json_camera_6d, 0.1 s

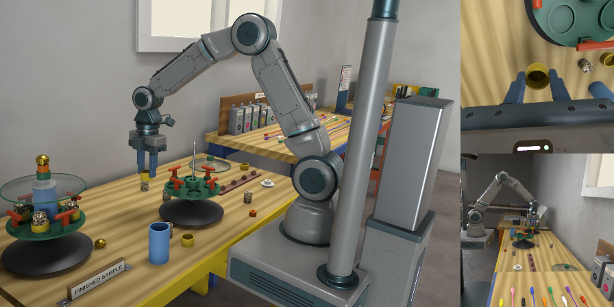R -251 55 1173, -8 95 29, 83 23 -51, 36. Base. Camera 570, 7 -95 -29
{"arm": {"position": [-0.251, 0.055, 1.173], "rotation": [0.557, -0.200, 0.806, 0.827, 0.227, -0.515], "gripper": 0.036}, "base": [0.000, 0.000, 0.000]}

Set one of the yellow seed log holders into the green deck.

{"arm": {"position": [-0.209, 0.038, 1.197], "rotation": [0.557, -0.202, 0.805, 0.827, 0.226, -0.515], "gripper": 0.032}, "base": [0.000, 0.000, 0.000]}
